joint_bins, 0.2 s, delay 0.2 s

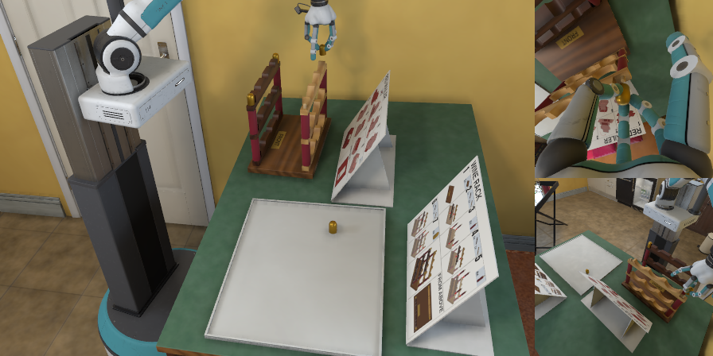R joints -50 49 61 -3 68 34, 518 530 328, 6 1 -100, 96 28 6, 17, tips 0 -16 145, 89 -29 145, 9 13 146, -10 14 146, -89 -29 145. Torso joints 862. Base. Camera 1048 -1117 1043, -35 72 -60, 92 38 -7

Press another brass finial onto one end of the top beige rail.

128 130 130 128 124 128 4 128 128 128 128 128 128 128 128 128 128 128 128 128 128 128 128 128 128 128
